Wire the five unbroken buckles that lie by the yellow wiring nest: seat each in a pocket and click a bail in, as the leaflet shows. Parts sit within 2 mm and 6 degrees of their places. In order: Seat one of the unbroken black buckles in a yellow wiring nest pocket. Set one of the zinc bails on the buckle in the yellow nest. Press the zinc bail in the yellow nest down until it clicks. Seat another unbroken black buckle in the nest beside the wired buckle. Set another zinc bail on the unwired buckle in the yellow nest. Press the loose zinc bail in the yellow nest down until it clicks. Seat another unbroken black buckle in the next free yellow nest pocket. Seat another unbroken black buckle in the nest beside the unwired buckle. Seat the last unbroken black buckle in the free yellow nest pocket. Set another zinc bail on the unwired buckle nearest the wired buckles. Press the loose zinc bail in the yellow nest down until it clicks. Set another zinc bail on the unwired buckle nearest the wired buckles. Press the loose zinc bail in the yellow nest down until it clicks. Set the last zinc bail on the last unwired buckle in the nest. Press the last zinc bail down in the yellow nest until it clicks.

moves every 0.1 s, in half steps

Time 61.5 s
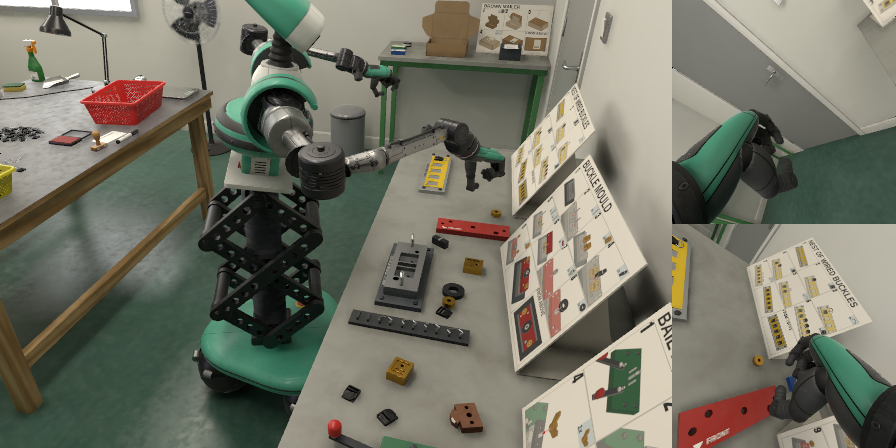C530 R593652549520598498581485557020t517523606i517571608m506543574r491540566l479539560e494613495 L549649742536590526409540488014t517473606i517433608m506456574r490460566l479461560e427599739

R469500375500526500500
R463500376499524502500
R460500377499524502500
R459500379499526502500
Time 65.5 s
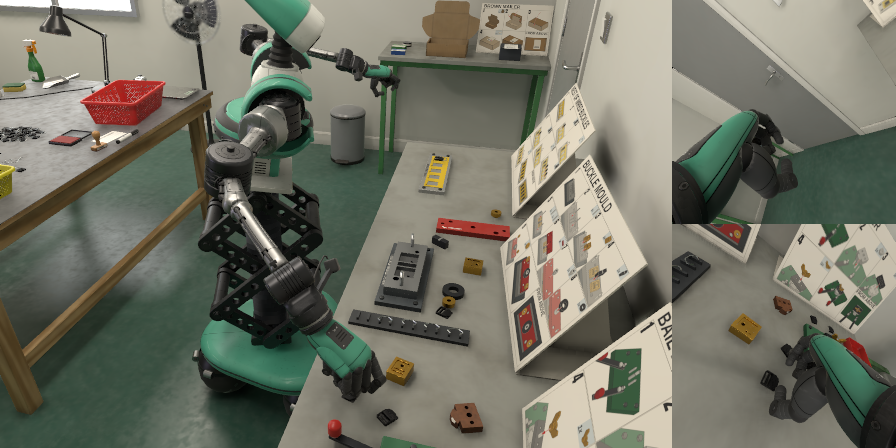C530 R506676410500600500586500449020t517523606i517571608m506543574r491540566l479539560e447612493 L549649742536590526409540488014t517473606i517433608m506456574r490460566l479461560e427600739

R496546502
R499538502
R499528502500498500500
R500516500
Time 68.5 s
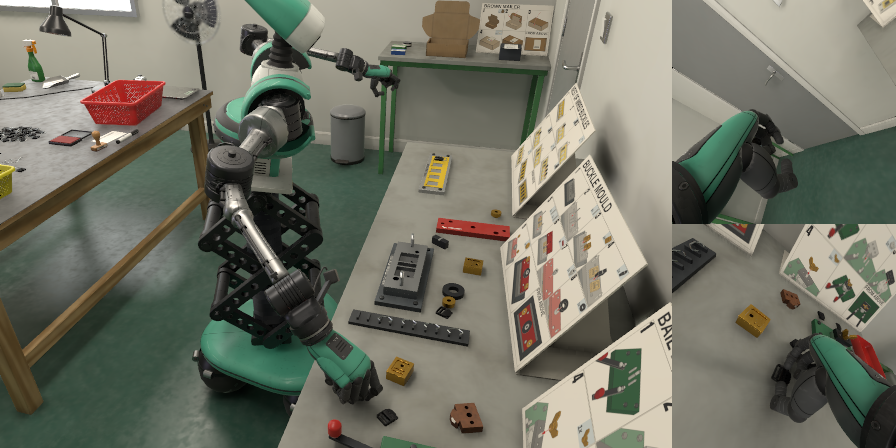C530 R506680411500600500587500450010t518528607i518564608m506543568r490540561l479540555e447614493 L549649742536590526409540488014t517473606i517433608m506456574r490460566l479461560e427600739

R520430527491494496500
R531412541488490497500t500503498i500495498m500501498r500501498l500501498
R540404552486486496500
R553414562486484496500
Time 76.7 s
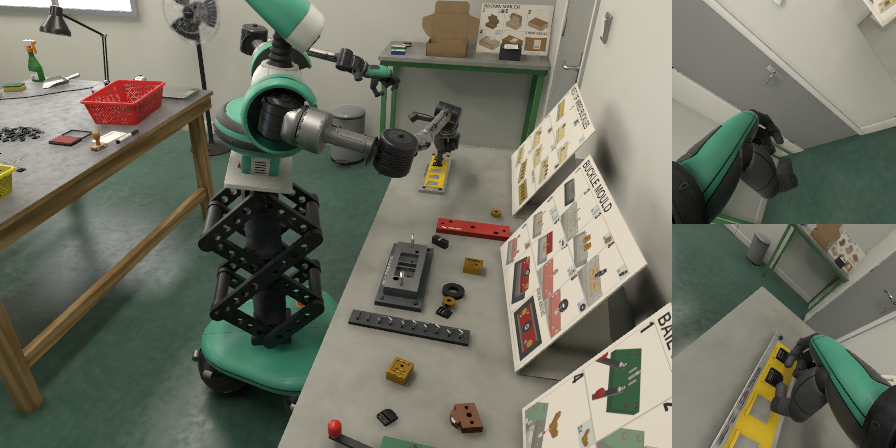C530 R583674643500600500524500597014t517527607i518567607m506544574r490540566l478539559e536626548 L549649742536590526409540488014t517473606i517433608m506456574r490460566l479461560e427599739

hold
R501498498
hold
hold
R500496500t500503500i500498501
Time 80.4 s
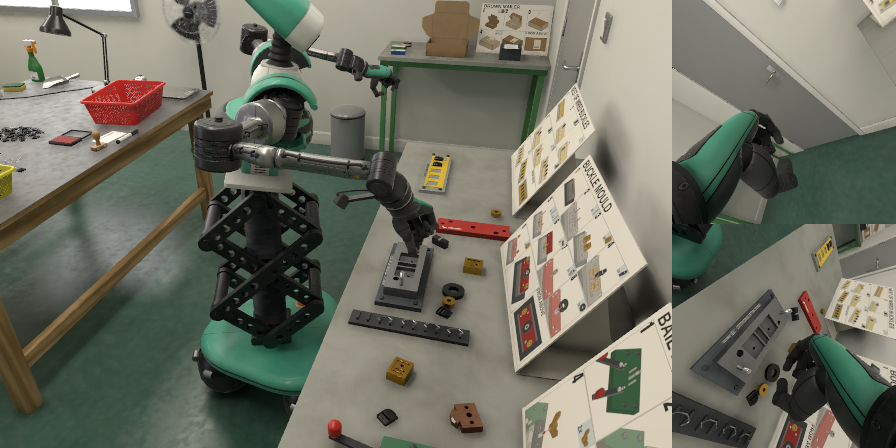C530 R541655477533589467530523592004t518533607i518561608m506543575r490540566l479539560e443599494 L549649742536590526409540488014t517473606i517433608m506456574r490460566l479461560e427599740

R438520408504504527500
R449540420517504530500
R459554431526502533500
R469562442531502534500
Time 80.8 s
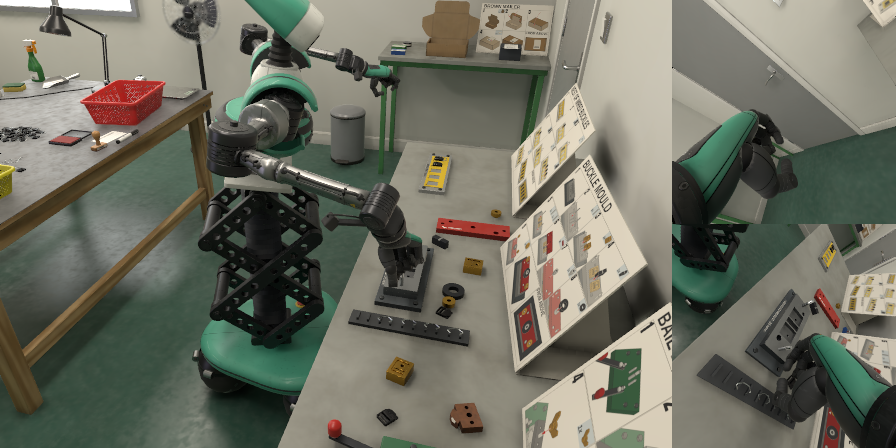C530 R530663462513597479528516595004t518533607i518561608m506543575r490540566l479539560e450600492 L549649742536590526409540488014t517473606i517433608m506456574r490460566l479461560e427599740

R474560452528502530500
R481548466521502523500
R490530479514500516500
R495514490506500509500
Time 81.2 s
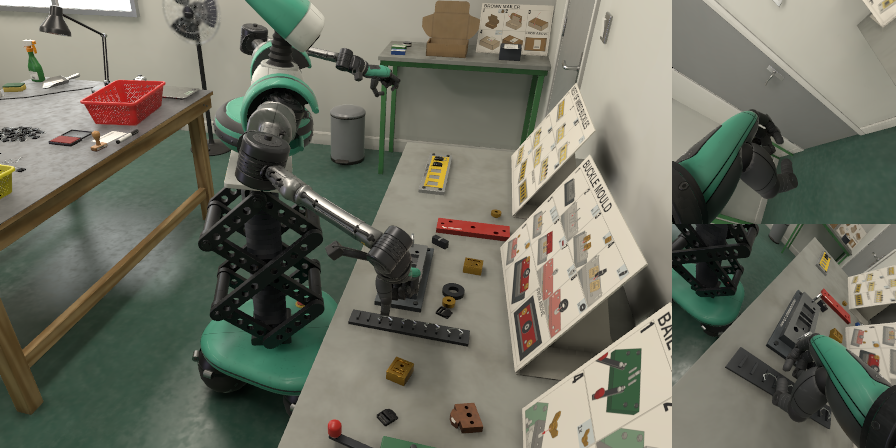C530 R526672456499600494527506596004t518533607i518561608m506543575r490540566l479539560e465605490 L549649742536590526409540488014t517473606i517433608m506456574r490460566l479461560e427599740

hold
hold
hold
R501512503489500502500
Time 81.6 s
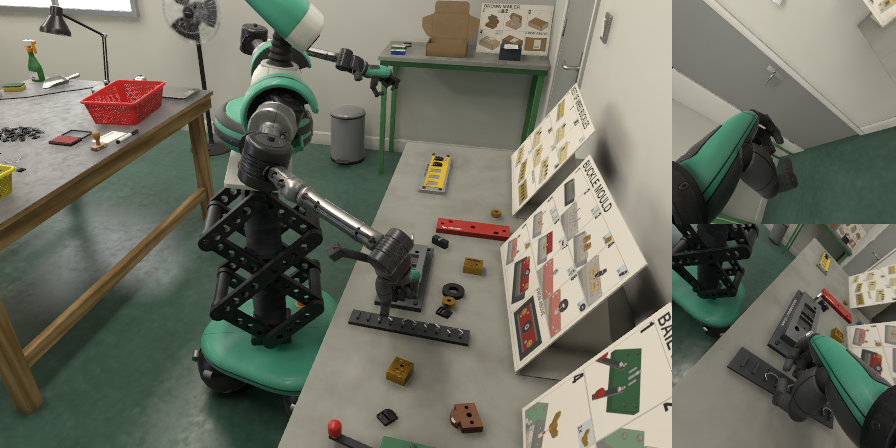C530 R525672456498600493527507596004t518533607i518561608m506543575r490540566l479539560e466606490 L549649742536590526409540488014t517473606i517433608m506456574r490460566l479461560e427599740

R501526506480500506500
R503538507476500508500
R503540507480500506500
R501532503486500503500
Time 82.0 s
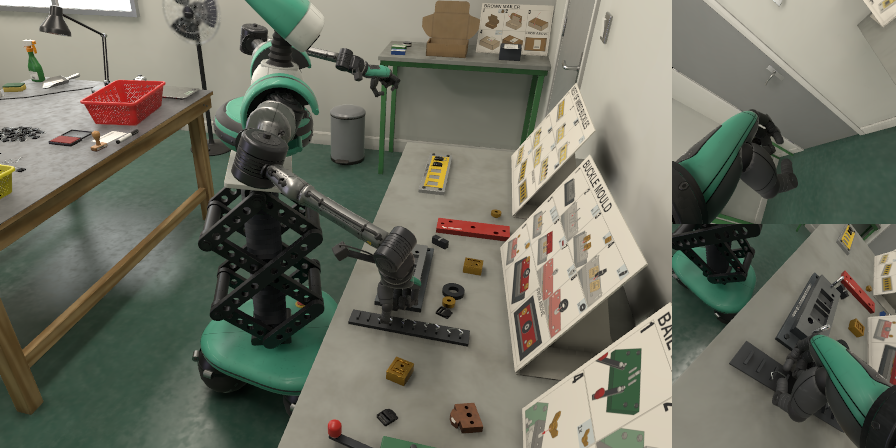C530 R526680457493597478526523594004t518533607i518561608m506543575r490540566l479539560e463604490 L549649742536590526409540488014t517473606i517433608m506456574r490460566l479461560e427599740

R500518500
hold
Ri499501502
hold
Ri499502503
R499506497503500499500t500503500i500500503
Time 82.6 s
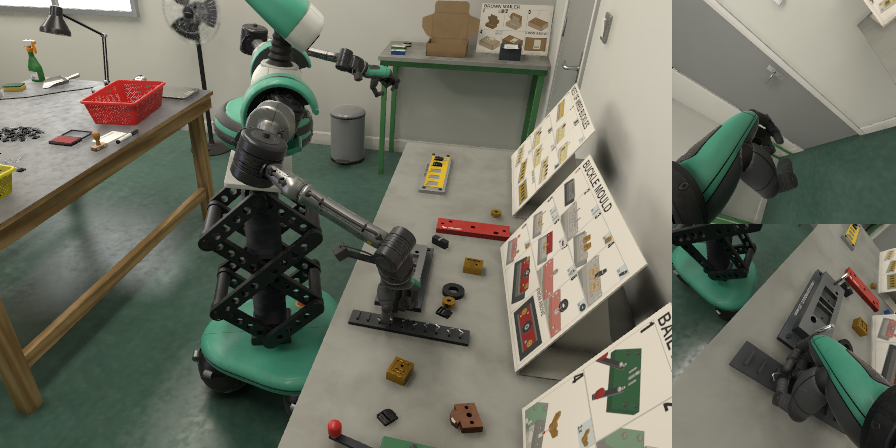C530 R526680457494597477526524593003t518533607i518559606m506543575r490540566l479539560e463604490 L549649742536590526409540488014t517473606i517433608m506456574r490460566l479461560e427599740

R500498496509498497500t500505500i500497502
R499494494518498495500
R499494497522498495500i500495500
R500498504522496495500t500502500i501495500
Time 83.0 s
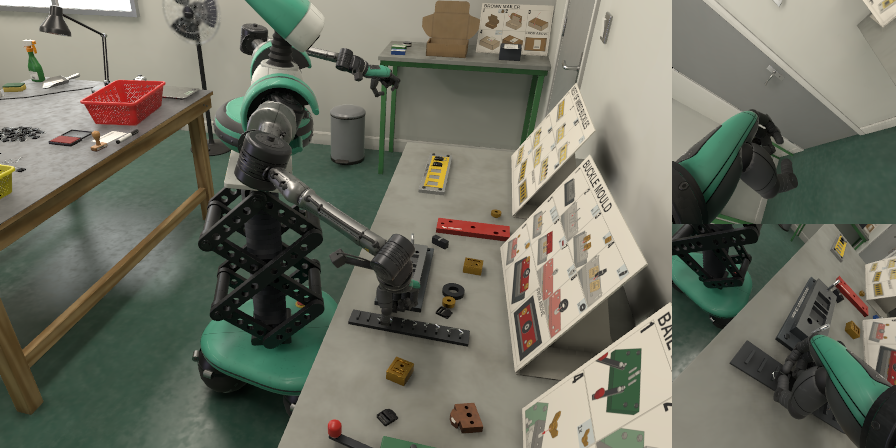C530 R526680457496599487526513596000t518538607i519556608m506543574r490540566l479539560e466606490 L549649742536590526409540488014t517473606i517433608m506456574r490460566l479461560e427599740

R501500506515498495500i501495500
Rt499503500
R500498500500500500500t499504500
Rt500501499i500498499l500500499
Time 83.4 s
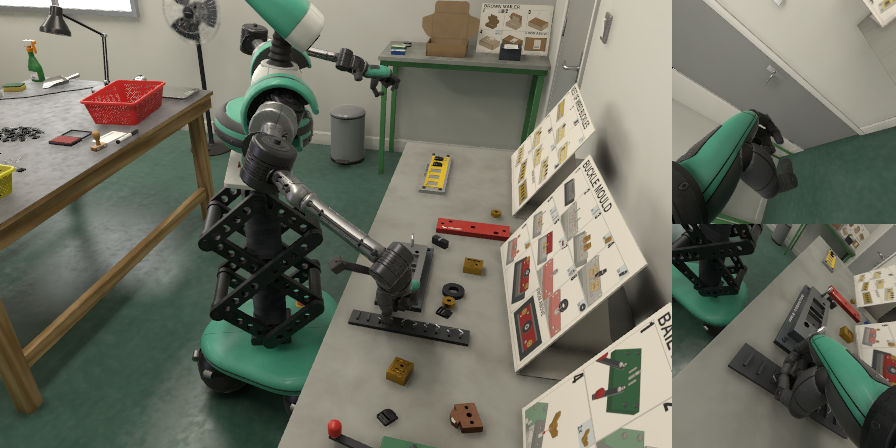C530 R526679458498600494525507597000t517540607i519552608m506543574r490540566l479539560e468607490 L549649742536590526409540488014t517473606i517433608m506456574r490460566l479461560e427599740

R500500500t501502497i501496497m500500497r500500498l500500498
Rr500500497l500500497
Rt501503498i501495497m500500497r500500497
Ri500496498m500500497r500500497l501500497
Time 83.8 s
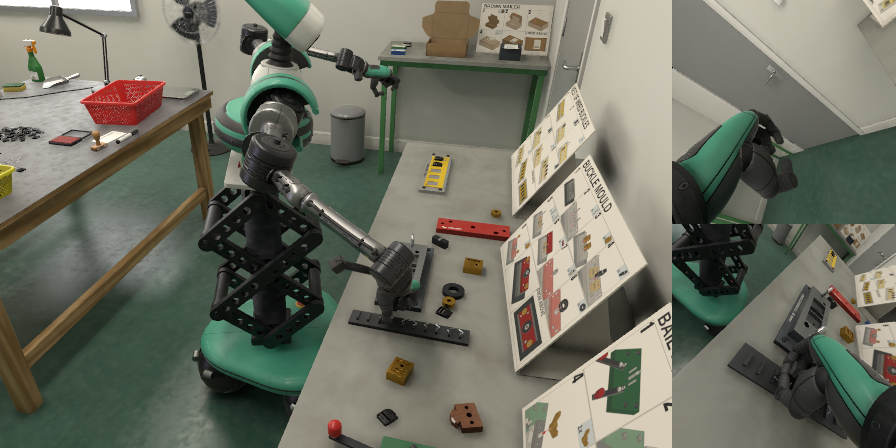C530 R526680458498600493525507597000t518540606i520551607m506543572r490540563l479539557e468607490 L549649742536590526409540488014t517473606i517433608m506456574r490460566l479461560e427599740

R500496500t500504499m500500497r500500497
R500492500m500500497r500500497l501501498
R498486499m500500497r500500497l500500498
R498482496m500500497r500501498l500500498
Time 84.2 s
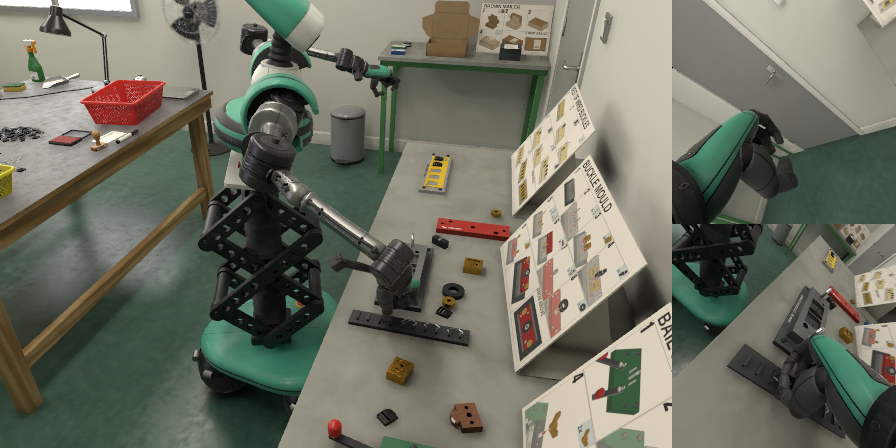C530 R526678457498600493525507597000t517540606i519550608m506544568r490540560l479540554e467606490 L549649742536590526409540488014t517473606i517433608m506456574r490460566l479461560e427599740

R500478493m500500497r500501498l500501498
R501480491t501504498m500501498
R502488494r499501499
Rm500501499r499501499
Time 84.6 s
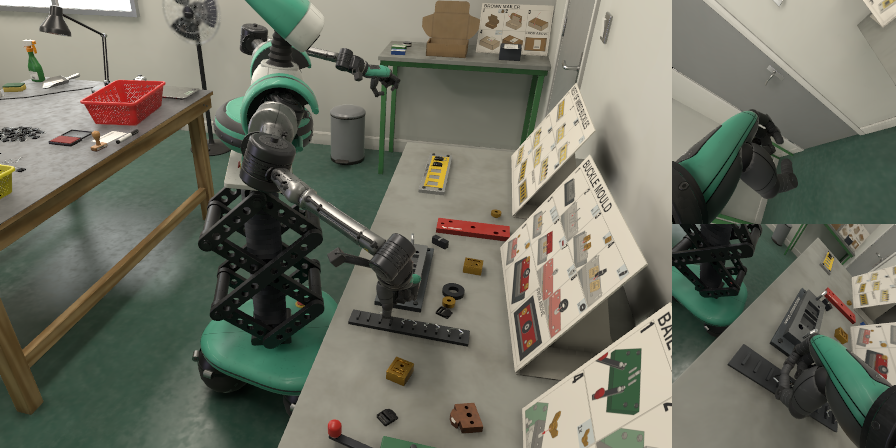C530 R526675456498600493525507597000t517540606i519550607m506544565r490541558l479541553e467606490 L549649742536590526409540488014t517473606i517433608m506456574r490460566l479461560e427599740

R501498498
Rr500501499
Ri501497498
hold
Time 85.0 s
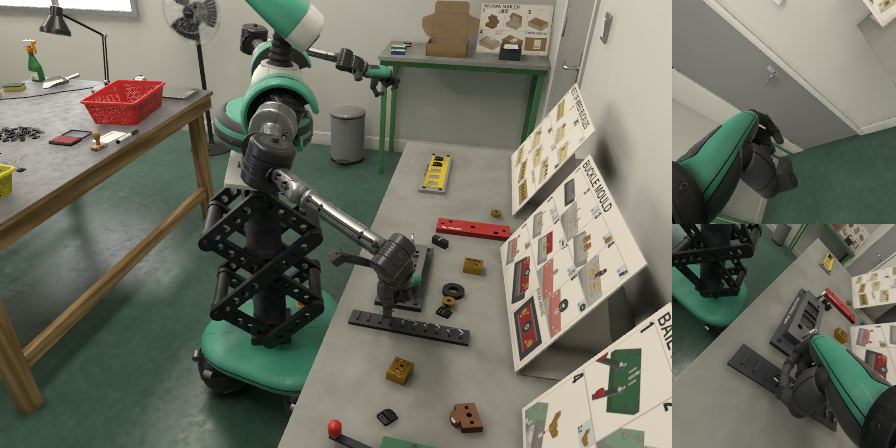C530 R526674456498600493525507597000t517541606i520549607m506545564r490542557l479541552e468606490 L549649742536590526409540488014t517473606i517433608m506456574r490460566l479461560e427599740

R500496500
R500490500
R502478504498502496500
R508468510493502493500
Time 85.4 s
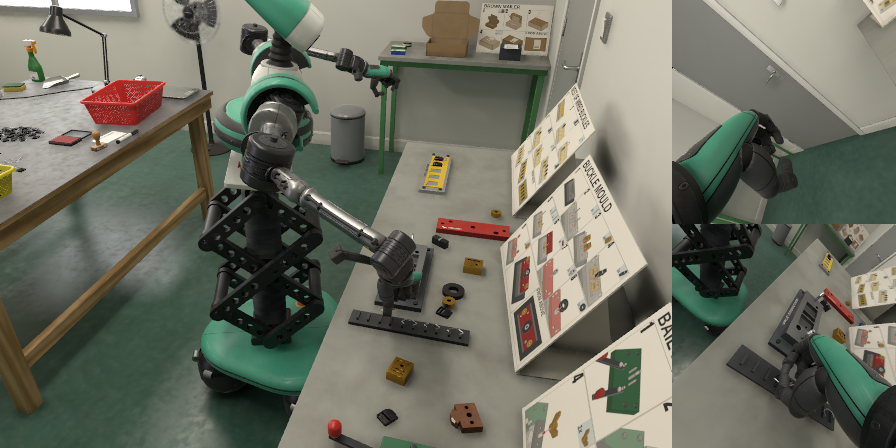C530 R526672456499600493525507596000t518541606i520549607m506545564r490542557l479541552e466606490 L549649742536590526409540488014t517473606i517433608m506456574r490460566l479461560e427599740

R518452524482506484500
R530438538472510473500
R544432554470516462500
R558436568473518457500e415484521
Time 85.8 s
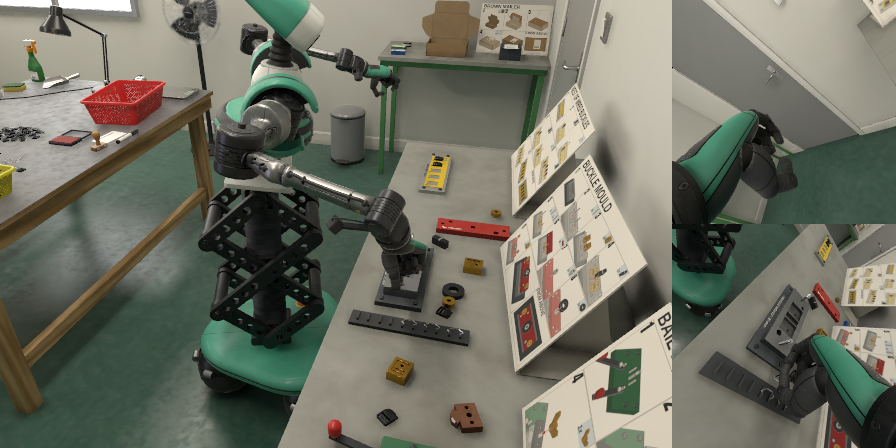C530 R533661462515596475534518592000t518541606i520549607m506545564r490542557l479541552e451600492 L549649742536590526409540488014t517473606i517433608m506456574r490460566l479461560e427599740

R571454579484520459500
R582474584496522462500
R588490585508522465500
R590498589516522468500
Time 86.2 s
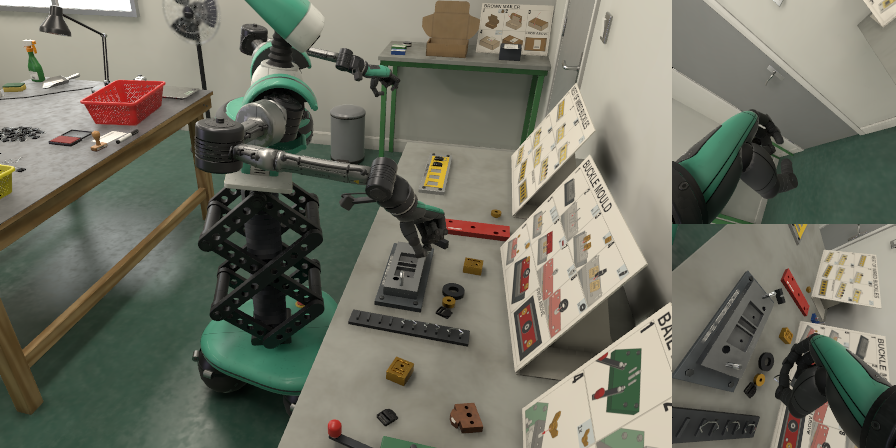C530 R550654479535587466552512585000t518541606i520549607m506545564r490542557l479541552e444599494 L549649742536590526409540488014t517473606i517433608m506456574r490460566l479461560e427599739

R592500590518522469500
R592502590519522470500
R592502590521522468500
R589502588521520471500
